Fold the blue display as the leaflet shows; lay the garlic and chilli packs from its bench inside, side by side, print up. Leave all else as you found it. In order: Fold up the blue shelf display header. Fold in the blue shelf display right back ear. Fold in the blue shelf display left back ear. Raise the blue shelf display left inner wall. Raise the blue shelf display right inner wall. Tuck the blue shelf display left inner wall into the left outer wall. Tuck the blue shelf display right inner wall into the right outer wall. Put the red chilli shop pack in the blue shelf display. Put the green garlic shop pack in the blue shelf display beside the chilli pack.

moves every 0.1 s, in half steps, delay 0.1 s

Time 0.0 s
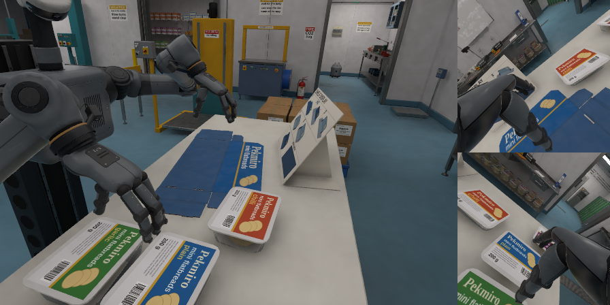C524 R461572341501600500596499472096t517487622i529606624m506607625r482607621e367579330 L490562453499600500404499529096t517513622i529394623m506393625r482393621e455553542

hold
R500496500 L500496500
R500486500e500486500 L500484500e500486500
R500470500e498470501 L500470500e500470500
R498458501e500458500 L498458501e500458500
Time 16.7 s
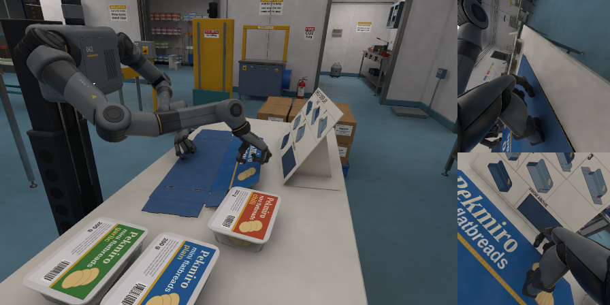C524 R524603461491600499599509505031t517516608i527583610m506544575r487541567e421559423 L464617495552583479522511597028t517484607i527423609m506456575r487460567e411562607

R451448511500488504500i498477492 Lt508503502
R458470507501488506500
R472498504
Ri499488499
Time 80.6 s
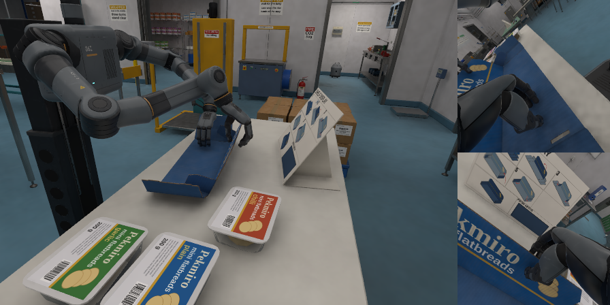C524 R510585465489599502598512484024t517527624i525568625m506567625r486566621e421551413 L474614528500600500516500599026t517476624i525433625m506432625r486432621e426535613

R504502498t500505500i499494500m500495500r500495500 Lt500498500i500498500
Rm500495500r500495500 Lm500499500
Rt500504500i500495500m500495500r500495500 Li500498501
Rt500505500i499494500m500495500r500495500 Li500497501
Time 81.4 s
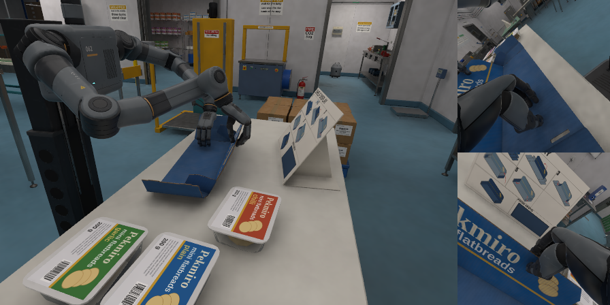C524 R511585465489599502598512484003t517536624i524555625m506555625r487555621e421551413 L474614528500600500516500599027t517475624i525433624m506431625r486432621e426535613

Rt501515494i499492496m500497498r500496498
Rt503528487i499486492m500494496r500494498 Li500497501
Rt505535482i499482491m500492495r500494497
Lt499498500i500497501
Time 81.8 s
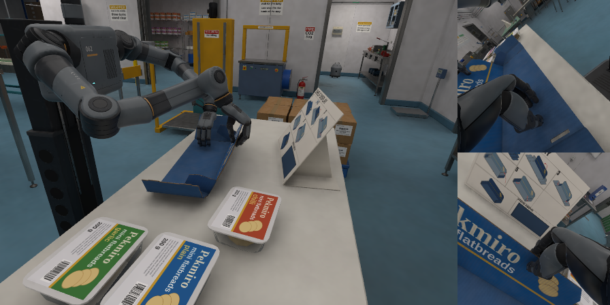C524 R510586465488599502598512485000t516539623i524552624m506553624r487554621e421551413 L474614528500600500516500599026t517475624i525433625m506432625r486432621e426535613

R502500499r501493497
R489496501500502496500t505532484i499482491r500494497 Li500496501
R475494504499502494500
R463494507498500492500
R458496507498500492500
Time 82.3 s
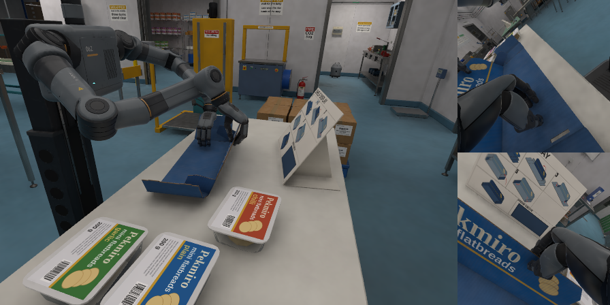C524 R507584466492600502598508484000t516539623i524552624m506553624r487554621e418553410 L474614528500600500516500599026t517474624i525432625m506432625r486432621e426535613

R456500508498500492500
R456506508498502492500
R463512507499502494500
R473518505501500497500 Lt499498499
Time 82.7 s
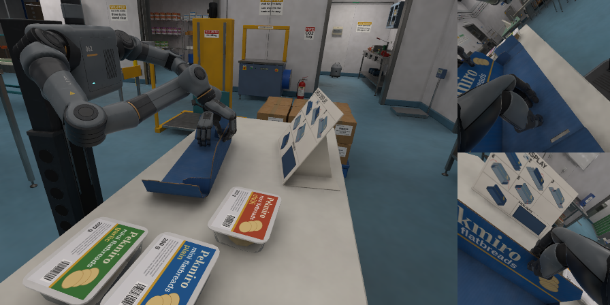C524 R498582467499600500599501484000t516539623i524552624m506553623r487553620e413555407 L474614528500600500516500599026t517474624i525432625m506432625r486432621e426535613

R488520502500500500500
hold
hold
R500522500 L501494502t500499500
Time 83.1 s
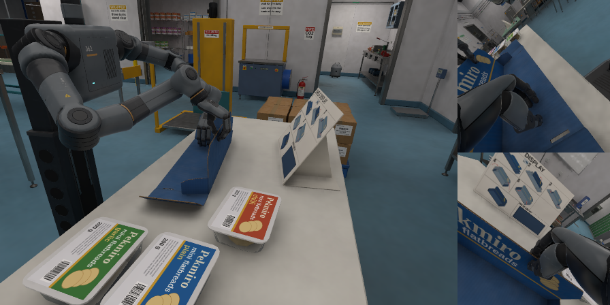C524 R495582468502600500599498484000t516539623i524552624m506553623r487553620e410557406 L474614528500600500516500599025t516474623i525433624m506432625r486432621e426536613

R500524500 L501466502t500498500i500499500m500501500r500502500
R498526501t505533483r500497499 L508430507t501496500i500504499e499458514
R496528500 L514408517497500499500t501492498i499508498m500503499e494446519
R496528502e498500496 L522406532496500500500t500501501i500502500m500501500
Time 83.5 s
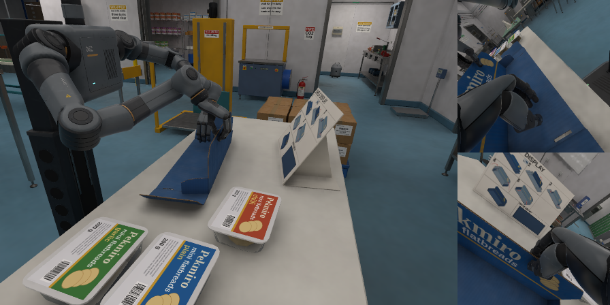C524 R495583468503600500599498484000t516539623i524552624m506553623r487553620e410557406 L474607529500600500516500599023t516472623i525431625m506433625r486433621e426531615

R498528501e498498496 L531412545495500503500t500499500i500501500m500501500r500502500
Re496504500 L536422558495500503500t500503502m500501501
L536434571493500504500t501497500i500502500m500501500
L531458586490502503500t501491498i500505499m500503499
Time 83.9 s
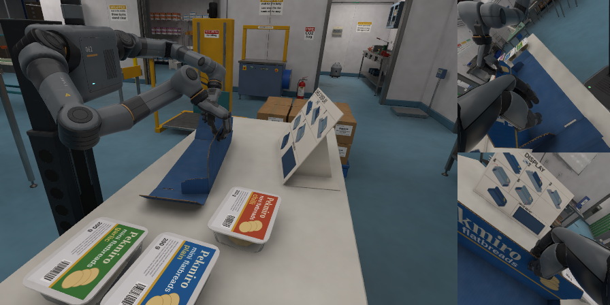C524 R495583468503600500599497484000t516539623i524552624m506553623r487553620e411556405 L480586540500600496516504599019t517470624i525435624m506435625r486435621e421519620

L527478597490502503500t500501500i500500501m500501500
R497528499 L523494601490500503500
L522502604490500503500
L522508604490500503500
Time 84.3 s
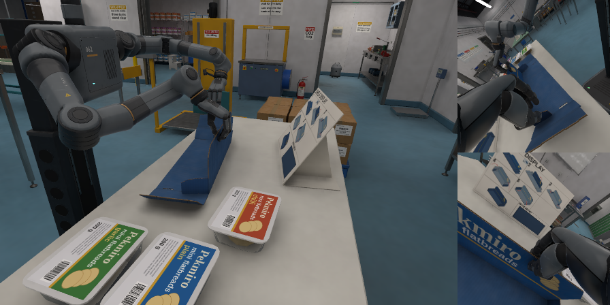C524 R495583468503600500599497484000t516539623i524552624m506553623r487553620e411556405 L485581560499599488516512598017t517469623i525436625m506436625r486435621e415517623

L520510600491500505500e498502501
L519528590491500505500
L517550573490500503500
L510572544492500502500
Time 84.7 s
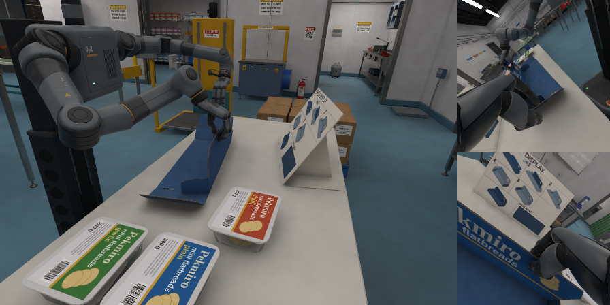C524 R495583468503600500599497484000t516539623i524552624m506553623r487553620e411556405 L489585581497598480516521597019t517471624i525435625m506436625r486435621e416520623

L507584521495500503500
L505590509496500502500
L505588504496500500500
L504574503e519536481
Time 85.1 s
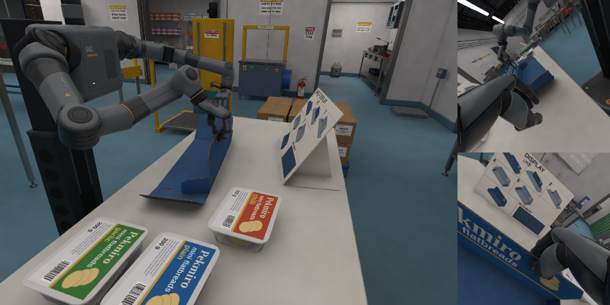C524 R495583468503600500599497484000t516539623i524552624m506553623r487553620e411556405 L490600586496597475516525595019t517471624i525435625m506436625r486435621e419529620

L503556501498500501500
L504530500
hold
hold
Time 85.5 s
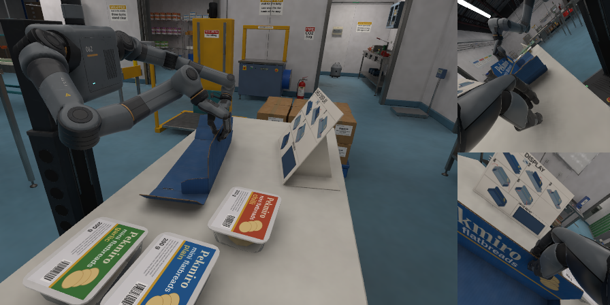C524 R495583468503600500599497484000t516539623i524552624m506553623r487553620e411556405 L490612586495596473516528595019t517471624i525435625m506436625r486435621e422535616

hold
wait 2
L504502498
L506502499
hold
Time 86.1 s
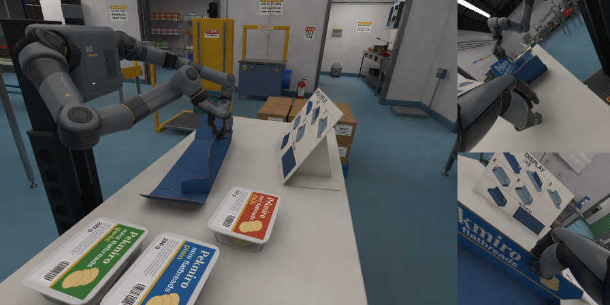C524 R495583468503600500599497484000t516539623i524552624m506553623r487553620e411556405 L490612586496596473516527595019t517471624i525435625m506436625r486435621e422535616

hold
hold
L499500478494500501500t500501500m500499500r500499500
L496498454488500502500t500502500i500498500m500498500r500498500
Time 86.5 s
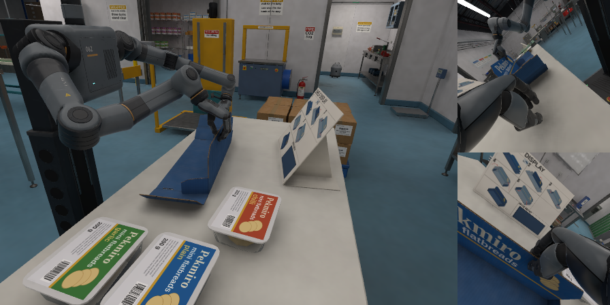C524 R495583468503600500599497484000t516539623i524552624m506553623r487553620e411556405 L490612584496596472516529594019t517471624i525435625m506436625r486435621e422536616

L493498440484500504500
L493496436480500504500
L493492436477500503500m500499500
L493490440475500504500t500501500m500498500r500499500e503512494
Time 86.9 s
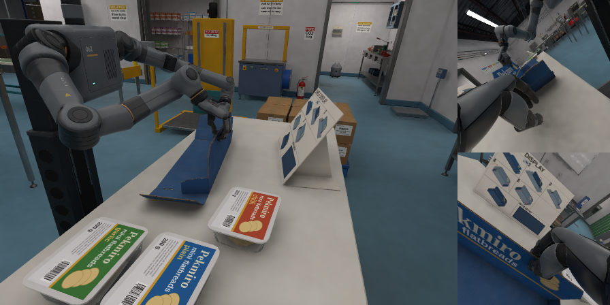C524 R495583468503600500599497484000t516539623i524552624m506553623r487553620e411556405 L488610572493591460515541590022t517473624i525433625m506434625r486434621e421538616

L492492443476500506500e500522491
L495492444475500504500e493538488
L494496447475500504500t500501500e487546484
L495498453478500505500e490542482
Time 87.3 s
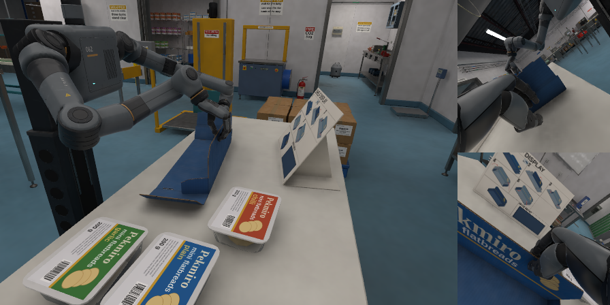C524 R495583468503600500599497484000t516539623i524552624m506553623r487553620e411556405 L486608560491582444514557581024t517473624i525433625m506433625r486433621e420543614

L495492457482500505500e491532487
L496482459486500503500t500502500i500498500m500498500r500498500e490520494
L496476459t500503500i500496499m500495500r500497500
L496476459
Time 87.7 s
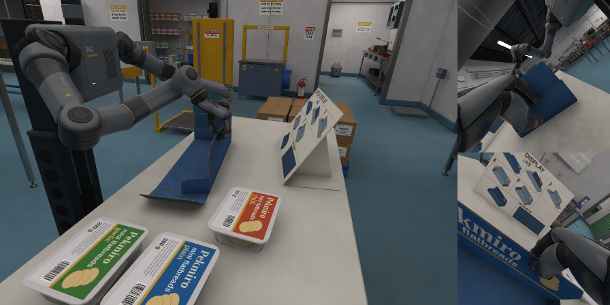C524 R495583468503600500599497484000t516539623i524552624m506553623r487553620e411556405 L484604550489575434512567574024t517475624i525434625m506435623r485431621e418550612

L496486459m500492501
R496528502 L497500456i501493502m500491502r500498500
L499506464i501490502m500489503r500496501
Li501487503m500487504
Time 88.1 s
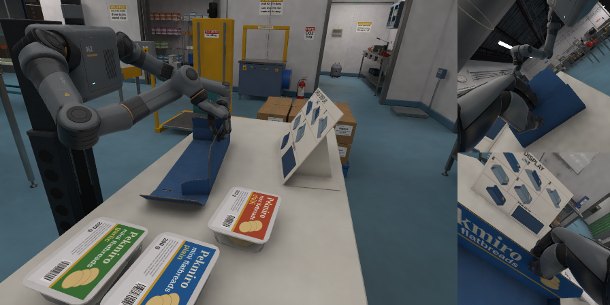C524 R495583466503600499599497483000t514540622i524552624m506553623r487554621e410556405 L483601545489575434512567574022t516477624i525439622m506437621r486433620e417550612

Li501484504m500485505r499494502
Li502482504m500485505r499493502
Li502481504m500484505r499493502
Li502479504m500484505
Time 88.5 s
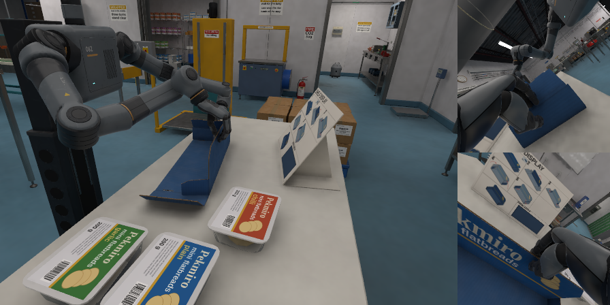C524 R495583467503600499599497483000t514540622i524552624m506553623r487554621e410556405 L483602545489574434512567573024t516477624i525438622m506434622r485431621e417550612

Li502478504m500483506r499494501
Li502478503
L502506478i502477503r500501500
L501500488i501492500m500491503r500504499
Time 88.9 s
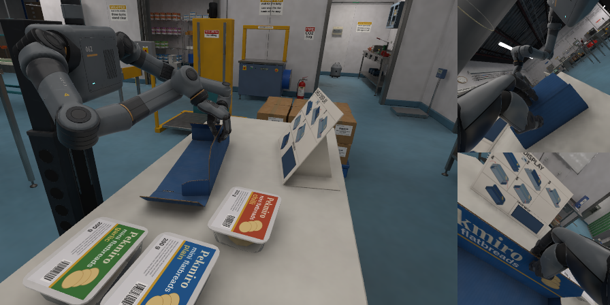C524 R495583466503600499598497483000t513540622i524552624m506554624r487555621e410556404 L483601543489574433512567573038t517477624i527420626m506424626r485425622e417551612

R498526513 L501490502503500501500i499510499m500498501
R498526513500498504500 L501492497506500499500i499514499m500503500
R498526513 L499502485511500499500i499512499m500505499r500501500
L500506484m500505499
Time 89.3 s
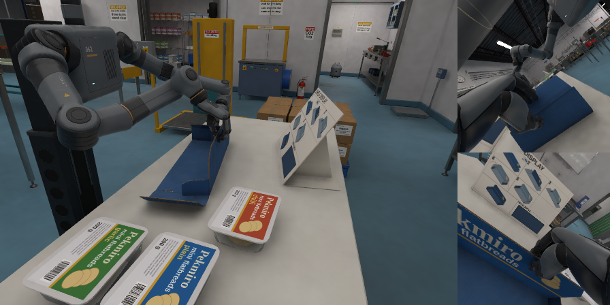C524 R495583467502600499599498483000t513540622i524552624m506554623r487555621e410556405 L483599541490577437513564576035t516477624i526427625m506423627r485429621e417549613

Lm500505499
L504506498m500504499
Lm500504499
Lm500505499
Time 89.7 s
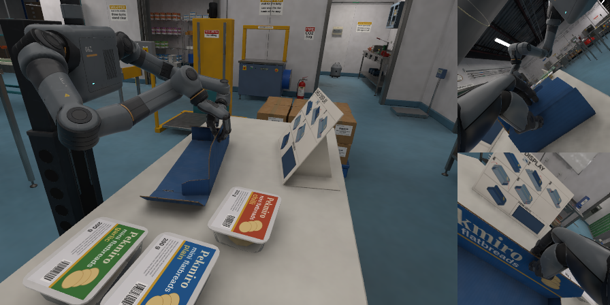C524 R495583467502600499599498484000t513540622i524552624m506554623r487555621e411556405 L483599540490577437513564576032t517477624i526430625m506426626r485429621e417549613

R499526507 L503508501m500505499
Lm500506499
L503508501504500500500t500499500i500502500m500503499r500501500
L500508500511498499500t501494499i500504499m500503499
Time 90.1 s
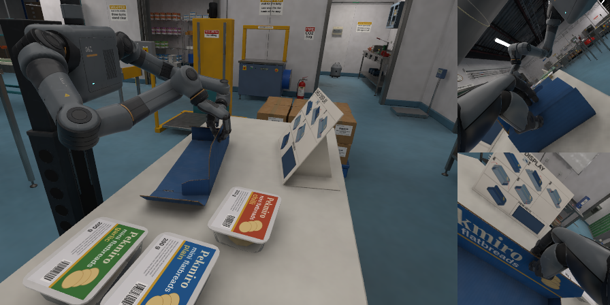C524 R495583467502600499599498484000t513540622i524552624m506554623r487555621e411556405 L482599540490577437513563576031t517477624i526430625m506427625r485429621e417549613

L498510496515498499500t501490498i499506498m500504498r500501500
L495510496517498498500t501500500i500501500m500503500e499476514
L495510496518496499500t500502500m500503500
L494512494518498499500t500503501
